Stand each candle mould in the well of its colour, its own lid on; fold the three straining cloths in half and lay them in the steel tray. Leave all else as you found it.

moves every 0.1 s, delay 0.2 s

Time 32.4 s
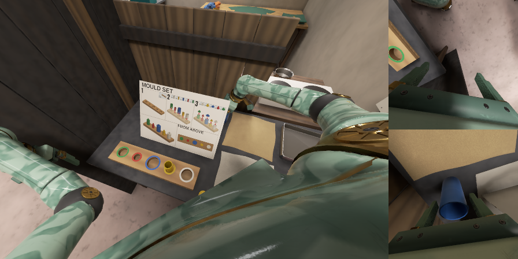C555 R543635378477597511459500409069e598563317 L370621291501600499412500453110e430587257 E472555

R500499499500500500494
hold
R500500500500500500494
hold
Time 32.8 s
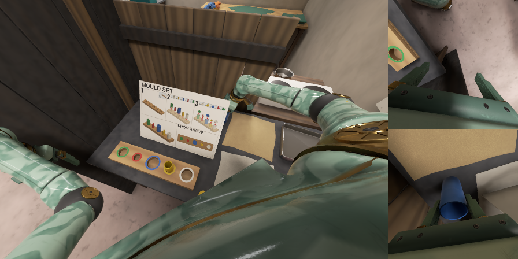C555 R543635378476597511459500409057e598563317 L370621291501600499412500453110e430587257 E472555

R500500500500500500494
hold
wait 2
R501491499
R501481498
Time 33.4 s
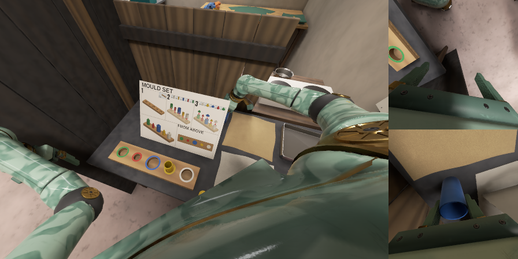C555 R543635378477597511459500409053e598563317 L370621291501600499412500453110e430587257 E472555

R501469497
R501461495
R500454495
R498449495500501500500
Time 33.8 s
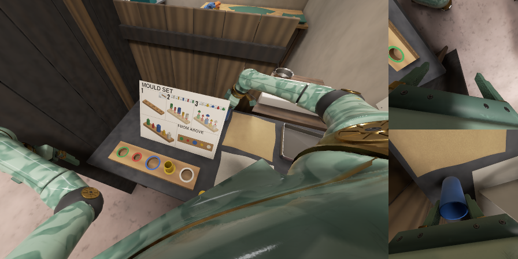C555 R543625377477597511459500409053e601560316 L370621291501600499412500453110e430587257 E472555

R496448494
R495448494499502500500
R493448494499502501500
R492447495499502501500
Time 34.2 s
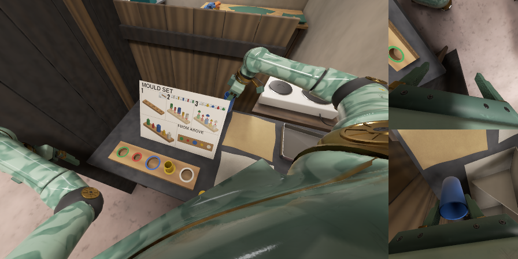C555 R542604375477597512457501410053e605551317 L370621291501600499412500453110e430587257 E472555

R491448495499502500500
R490448495500502500500
R489448493500502500500
R487450492499503500500
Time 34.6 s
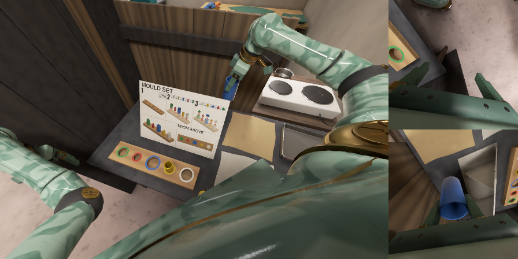C555 R539582373477596512454500411053e605544319 L370621291501600499412500453110e430587257 E472555

R480456488499505500500
R471464483500507500500
R462476478500508499500
R458487475500509499500
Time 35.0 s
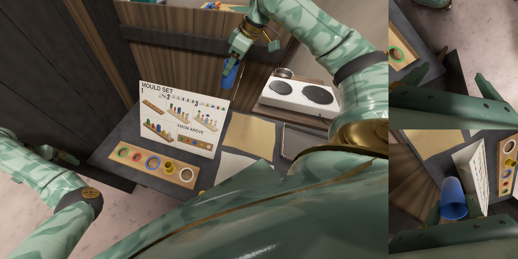C555 R532563369477596514448500414053e600539324 L370621291501600499412500453110e430587257 E472555

R456495473500510500500
R456498473499510501500
R456499473499510501500
R456501473500510500500
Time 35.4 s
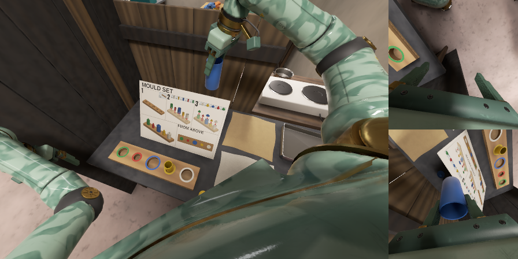C555 R514558358480597517437501423053e590535331 L370621291501600499412500453110e430587257 E472555

R457505472500510500500
R458509471500510501500e460498511
R462516471500511501500
R465522472499511500500
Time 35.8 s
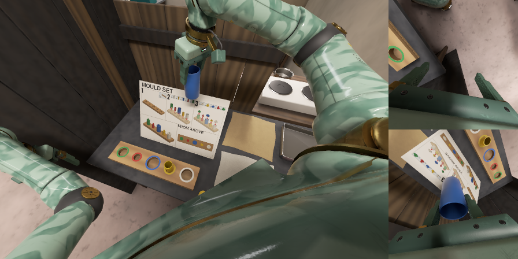C555 R495560347483597520426501433053e574530337 L370621291501600499412500453110e430587257 E472555

R468527472499511500500
R471531472500511501500
R472533472500511501500e464515499
R472533472500511501500e462516497
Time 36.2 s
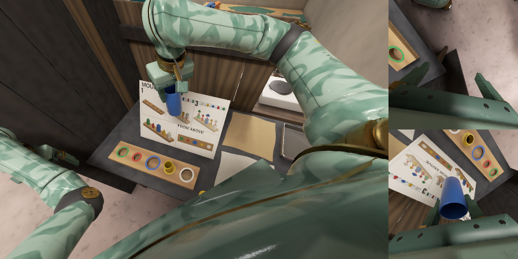C555 R480570335487597522416501446053e558531340 L370621290501600499412500453110e430587257 E472555

R472533472500511500500e461515495
R472533472500511500500
R472533473499511501500
R473534473499511501500
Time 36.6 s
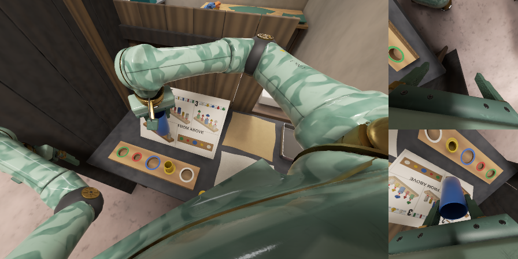C555 R468584323491597524408501461053e541536339 L370621291501600499412500453110e430587257 E472555

R475536474500510501500
R477539477500509501500e469526482
R482544482500507500500e479533483
R489546488500505500500e488535484
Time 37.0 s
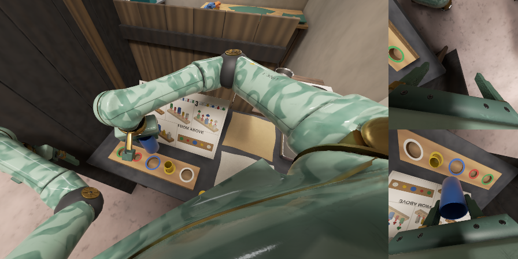C555 R456599312494596526403500476053e525543333 L370621291501600499412500453110e430587257 E472555

R495542494
R499536499
R501527500
R501517500
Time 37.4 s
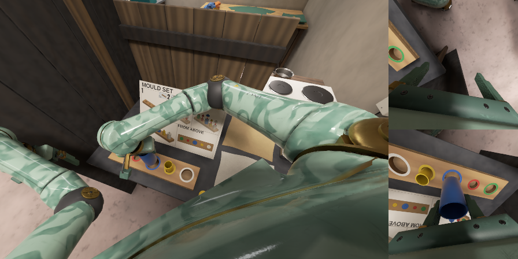C555 R452618308496596526402501482053e518556326 L370621291501600499412500453110e430587257 E472555

R501509501
hold
hold
hold
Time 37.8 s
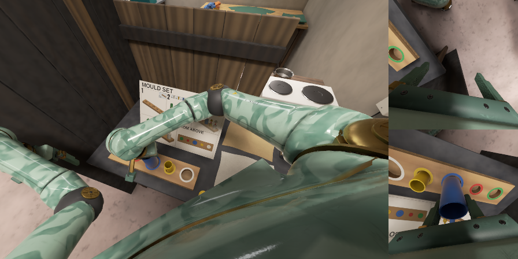C555 R452624308496596526402501482053e519562325 L370621291501600499412500453110e430587257 E472555

R499502502499500501500
R497505504
R498507504
R499506501
R500504500
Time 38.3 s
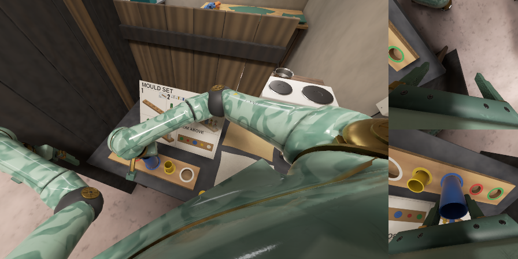C555 R451626309495597525402500482053e519563324 L370621291501600499412500453110e430587257 E472555

hold
hold
hold
R500502500
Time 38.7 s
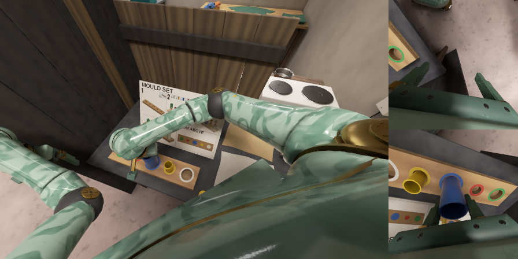C555 R451628310495597525402500482053e519564324 L370621291501600499412500453110e430587257 E472555

R500505500
R500507499
R500507499
R500507500
R500506500
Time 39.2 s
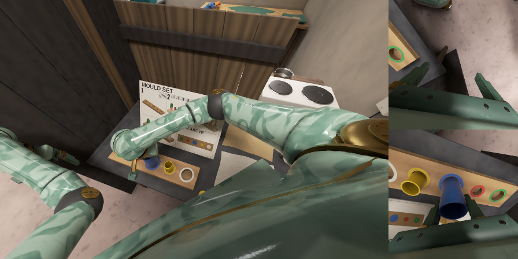C555 R451630310495597525402500482053e519565323 L370621291501600499412500453110e430587257 E472555

R500505499
R500503499
hold
hold
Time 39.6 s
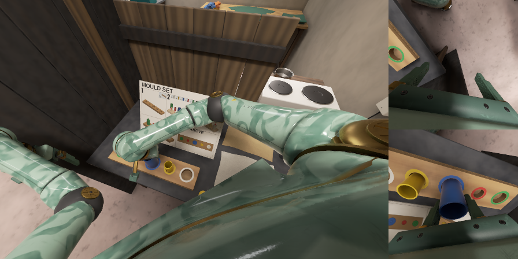C555 R451632310495597525402500482053e519567322 L370621291501600499412500453110e430587257 E472555

R501502500499500500511
R501501500499500500523
R500498499
R500493498500500501504
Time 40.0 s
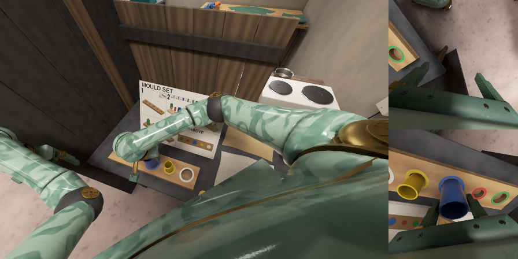C555 R451633310495597525402500482075e519567322 L370621291501600499412500453110e430587257 E472555

R501486496
R502478494
R502470492
R502465491
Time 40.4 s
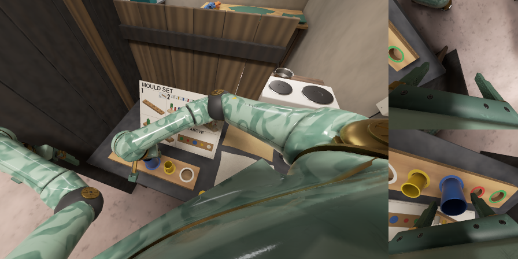C555 R451629309494597525402499482080e519565323 L370621291501600499412500453110e430587257 E472555

R502468491
R502475493500500499500
R501486496
hold
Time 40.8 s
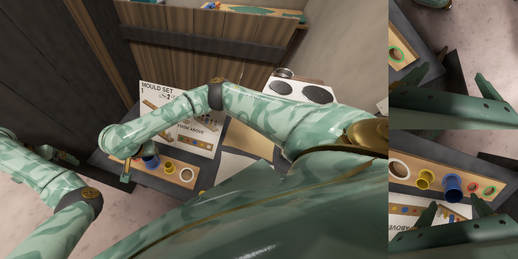C555 R452615305494597525402499482080e518557326 L370621291501600499412500453110e430587257 E472555

hold
hold
Le494504493
L500499500e484511481
Le475514471
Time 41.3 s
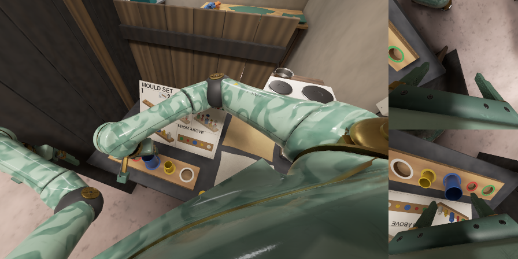C555 R452613305495597525402499482080e517555327 L370621291501600499412500453110e430587257 E472555

L501500500e470512468
Le469508469
R501499500 Le471504472
L501500500501501499500e473500476
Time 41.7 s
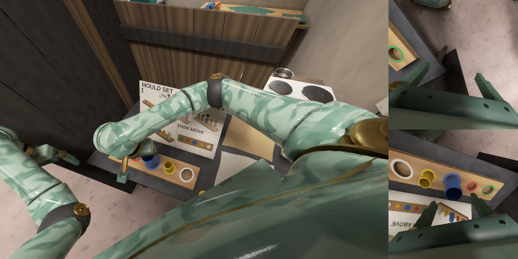C555 R452613305495597525402500482080e517555327 L370621291500600499412500453110e421592247 E472555

Le476497479
Le478496482
Le480495484
L503499498e483496485
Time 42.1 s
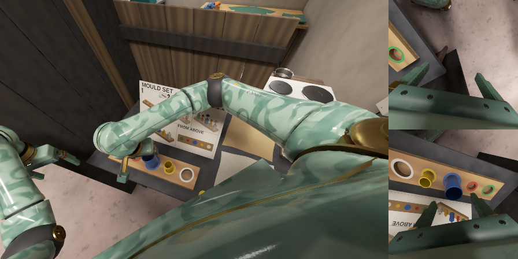C555 R452613305495597525402499482080e517555327 L370622291500600499412500453110e410592236 E472555

L508499494e491500484
L515500488
L521501482
L527502478
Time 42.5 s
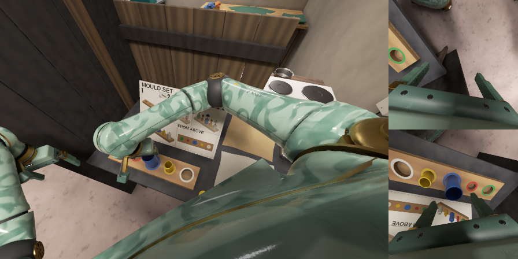C555 R452613305495597525402500482080e517555327 L371621289500600499412500453110e403591230 E472555

L531502474
L533502471
L533504469
L531505468
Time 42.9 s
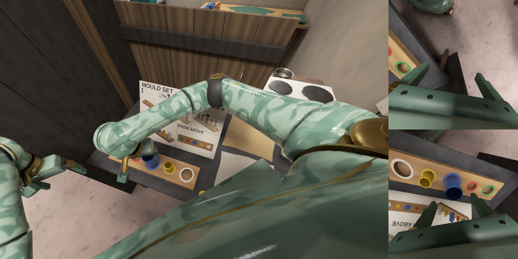C555 R452613305495597525402500482080e517555327 L382622281500600500412500453110e404595218 E472555

L528506466
L525507465
L523509463e517505462
L520510462
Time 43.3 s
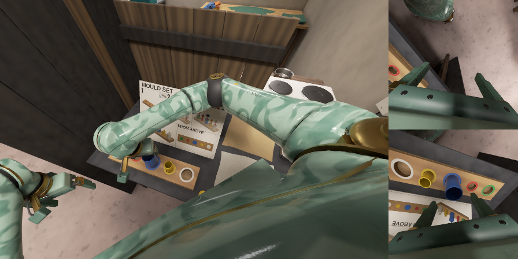C555 R452613305495597525402500482080e517555327 L395624267500600500412500453110e406598202 E472555

L517511461
L515512460
L514513460
L513513460e545499466
